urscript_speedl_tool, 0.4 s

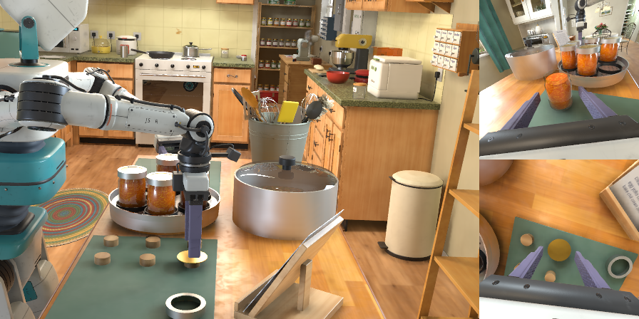R -79 501 1153, 0 100 0, 17 0 -99, 81. L -135 496 1723, 41 34 -85, -90 0 -44, 98. Camera 561, 1 26 97, 100 -5 0

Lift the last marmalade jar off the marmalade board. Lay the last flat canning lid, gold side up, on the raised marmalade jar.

speedl(in_tool([0.000, 0.000, 0.049, 0.00, 0.00, 0.00]), a=5) # right
rq_move(93) # right
speedl(in_tool([0.001, 0.000, 0.127, 0.00, 0.00, 0.00]), a=5) # left
rq_move(59) # left
